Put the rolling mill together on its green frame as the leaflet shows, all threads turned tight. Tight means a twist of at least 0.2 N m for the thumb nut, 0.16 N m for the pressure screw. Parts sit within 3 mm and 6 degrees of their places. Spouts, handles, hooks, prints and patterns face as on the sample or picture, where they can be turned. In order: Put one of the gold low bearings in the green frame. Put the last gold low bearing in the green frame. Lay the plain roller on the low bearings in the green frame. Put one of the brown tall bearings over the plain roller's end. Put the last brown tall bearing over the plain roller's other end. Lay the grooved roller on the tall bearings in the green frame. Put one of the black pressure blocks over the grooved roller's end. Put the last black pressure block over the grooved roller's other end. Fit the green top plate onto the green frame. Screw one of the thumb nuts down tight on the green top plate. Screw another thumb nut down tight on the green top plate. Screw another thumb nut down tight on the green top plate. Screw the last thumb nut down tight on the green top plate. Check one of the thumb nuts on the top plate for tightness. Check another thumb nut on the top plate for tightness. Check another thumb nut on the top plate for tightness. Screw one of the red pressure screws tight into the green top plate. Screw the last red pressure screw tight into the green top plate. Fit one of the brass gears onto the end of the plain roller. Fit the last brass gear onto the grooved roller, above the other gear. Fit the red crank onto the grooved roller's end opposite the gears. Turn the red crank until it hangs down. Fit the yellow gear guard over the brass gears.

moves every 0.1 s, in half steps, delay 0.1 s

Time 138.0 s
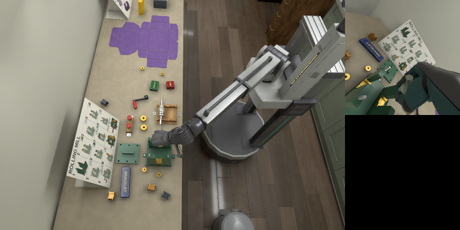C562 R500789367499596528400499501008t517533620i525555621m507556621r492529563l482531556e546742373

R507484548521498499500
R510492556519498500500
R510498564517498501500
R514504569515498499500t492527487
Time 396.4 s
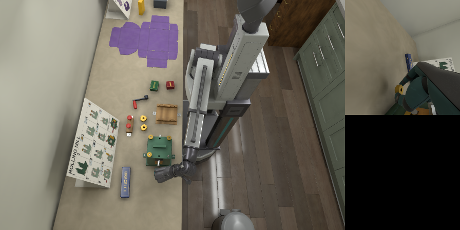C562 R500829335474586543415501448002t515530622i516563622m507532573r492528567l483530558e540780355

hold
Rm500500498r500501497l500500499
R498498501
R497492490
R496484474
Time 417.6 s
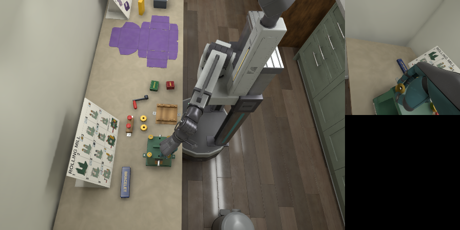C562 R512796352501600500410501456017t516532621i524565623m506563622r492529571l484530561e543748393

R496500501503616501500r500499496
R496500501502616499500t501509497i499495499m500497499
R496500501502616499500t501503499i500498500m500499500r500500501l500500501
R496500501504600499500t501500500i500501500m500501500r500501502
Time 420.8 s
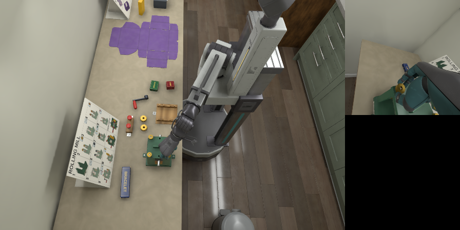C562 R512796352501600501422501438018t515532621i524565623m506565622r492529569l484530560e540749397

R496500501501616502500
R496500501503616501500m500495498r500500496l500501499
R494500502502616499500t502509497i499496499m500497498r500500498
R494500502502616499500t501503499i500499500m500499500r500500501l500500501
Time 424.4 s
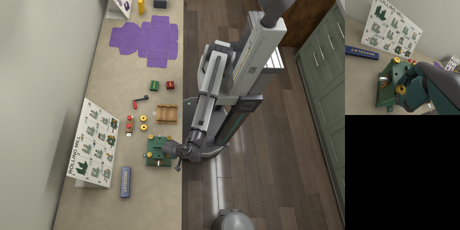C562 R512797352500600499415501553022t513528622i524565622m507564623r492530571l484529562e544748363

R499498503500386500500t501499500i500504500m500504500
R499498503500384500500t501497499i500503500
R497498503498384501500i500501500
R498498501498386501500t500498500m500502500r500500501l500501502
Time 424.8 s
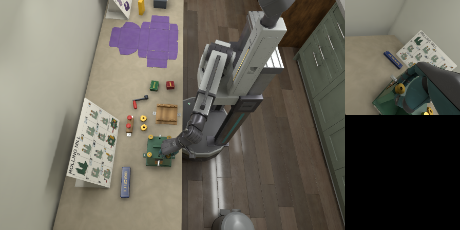C562 R512797352500600501403501474027t515526622i524569623m507568623r492530571l484530562e547749384

R496498501498386501500m500502500r499501503l500500503
R496496501497386499500i500501500l499502505
R497496503497386499500r499501503l499501505
R496496501497386499500r500501503
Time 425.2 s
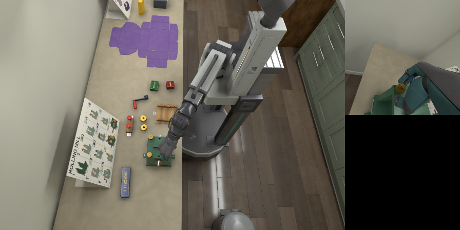C562 R512797352500600502454502411029t515525622i524569623m507570623r492531574l483531565e536749399

R496498499497384499500t500502500m499499500r500500503l500502505
R496498499497384499500t500505500i500497500m499496500r500500502
R496498501497392497500i500493500
R496496501499432496500t500504500i500498500m500496500
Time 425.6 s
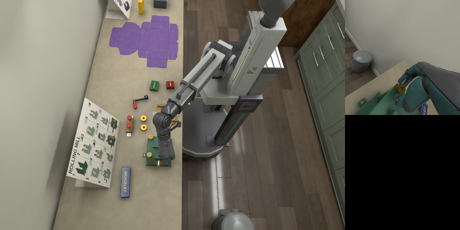C562 R512797352498600501534501406025t515528622i524568623m506567623r491531578l482532570e517749398

R496498501499472498500t500504500i500497500m500496500
Rt500501500i499500500m500499500
Rt501505498i499497500m500498499r500499497l500500498
R496498501501508497500t501509497i499496499m500496498r500499496l501499496
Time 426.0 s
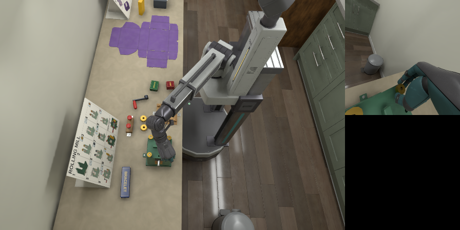C562 R512797352499600500553500415021t515530622i524566623m506566623r491531579l482532570e510749394

R496498501501546497500r500499496
R499500503500588500500i499495499m500495499r500499496l502499496
R499500504500610500500t501509497i499494499r500499496l502500496
R499498503500614500500t503510497i499493499m500496499r500499496l501500496
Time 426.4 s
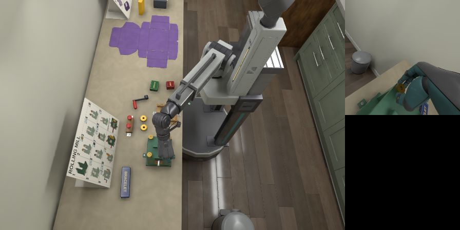C562 R512797352500600501513501401018t514532621i524565623m506564622r492530574l483531565e516749398

R498498501500614500500t503511497m500495498r500499496l501499496
R498500501501614502500t503512496i499492498r500499496l500499496
R499500503501614502500m500495498r500499496l500500496
R498500501501616502500r500499496
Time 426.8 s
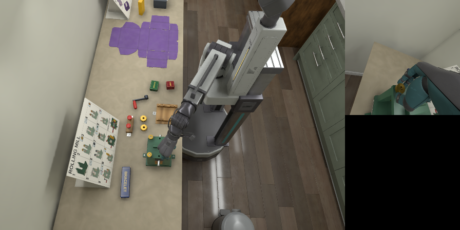C562 R512797352501600501436502423017t514532621i524565623m506563622r492529570l484530560e535749399

R498500501501616502500t504512496r500500496
R498498501501616502500
R496498501503616501500r500500497l500500499
R496500501503614501500t503509497i499495499m500497499
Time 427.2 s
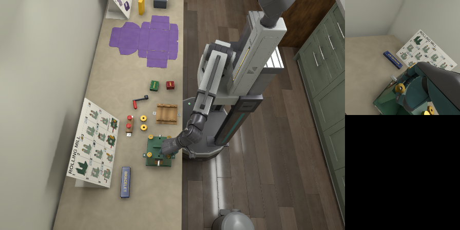C562 R512797352501600499400501497017t514531621i524564623m506563622r492528566l483531557e547749384

R496500501503614501500t501503499i500498500m500499500r500500499
R496498501504600499500t500501500i500501500m500501500r500500501l500500501
R496498501504524499500t500501500
R496500501502440499500t501500500i500502500m500501500
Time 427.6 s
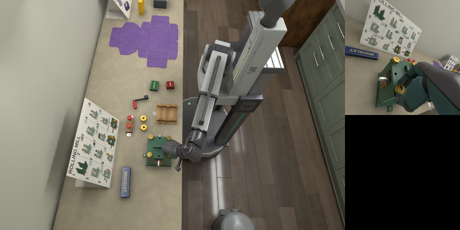C562 R512797352500600499422501563020t513529622i524565623m506564622r492528566l483531557e544748363

R497498505500396500500i500502500m500501500
R499498503500386500500t500498499i500504500m500504500
R499498503498384501500t500498499i500502500m500504500
R497498503498384501500t500498499
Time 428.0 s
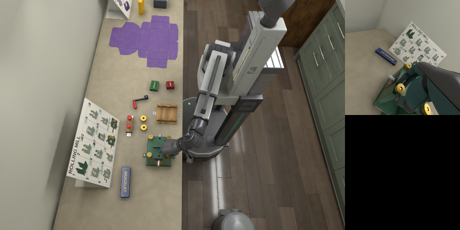C562 R512797352501600501400501495025t514528621i524568623m506567622r492528566l483531557e548749378

R497498503498386501500t500498500i500501500r500500503l500500502
R496498501498386501500m500501500r500501506l500500508
R496498501497386499500t501499501l500500506
R497496503496386499500t501500501i500499500m500499500r499503508l499502511
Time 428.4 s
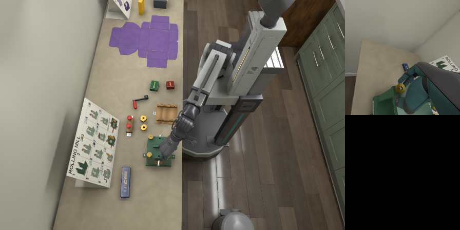C562 R512797352500600502437502423028t514526621i524569623m506569622r492529571l483531562e540749396

R496496501496386499500t501504500i500496500m500496500
R496498501497384499500t500505500
R496498501499384498500t500505500i500496500m500496500
R496498501497400499500t500504500i500496500m500496500
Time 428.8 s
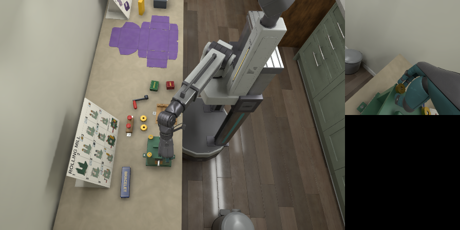C562 R512797352499600501514501401022t515529622i524566623m506566622r491531578l482532570e522749400

R496498501499476496500t501500500i499500500m500501500
R497498503501560496500t501505498i499498499m500499499r500499498l501500500
R499498504499604498500t501510496i499495498m500497498r500499496l501499496
R499498503500614500500t501511496i499493498m500494498l502499496
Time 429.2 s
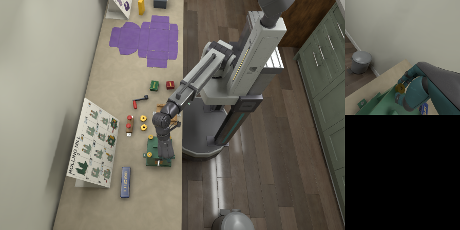C562 R512797352500600501513501401020t515531621i524566623m506565622r491531578l482532570e516749398

R498498501500614500500t502510497r500499496l502499496
R498498501500616500500i499493499m500494498r500499496l502500496
R498498501501616502500r500499496l501499496
R497500499501614502500r500499496l501499496
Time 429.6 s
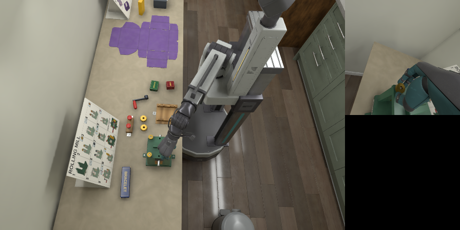C562 R512797352501600501436502423018t515532621i524565623m506564622r491530573l484531563e535749399

R497500499501614502500r500499496l500499496
R496500501501616502500t502511497r500499496
R496500501503616501500r500499496l500500498
R496500501503616501500t501509497i499496499m500497499
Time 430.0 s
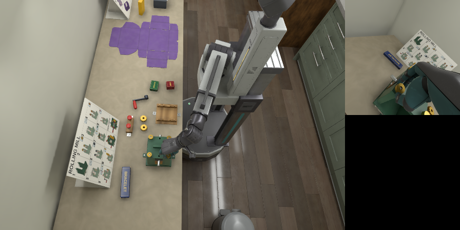C562 R512797352501600499400501496018t515531621i524564623m506563622r492529569l483530559e547749384

R496500501502616499500t500503499i500499500m500499500r500500501l500500501
R496500501502600499500t500501500i500501500m500501500
R496500501504524499500t501500500m500501500
R496500501502440499500t501500500i500502500m500502500
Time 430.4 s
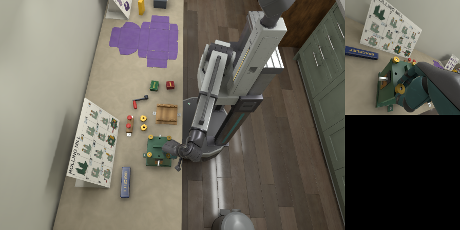C562 R512797352500600499422501563021t513529622i524565623m507564622r492528569l483530559e544748363

R497498503500396500500i500502500
R499498503501386502500t500498499i500504500m500503500
R499498503501384502500
R496498501498386501500
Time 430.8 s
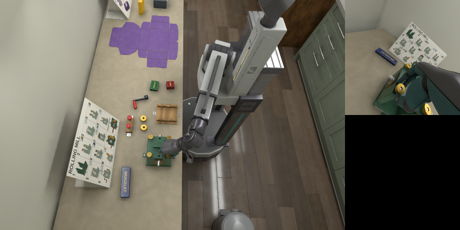C562 R512797352500600501400500495025t514527621i524568623m507567622r492529570l483530559e548749378

R496498501497386499500m500501500r500501503l500500502
R497498503497386499500t501499501i500501500m500502501r500502505l500501505
R499496503496386499500r500502505
R496496501496386499500r500502505l499501507
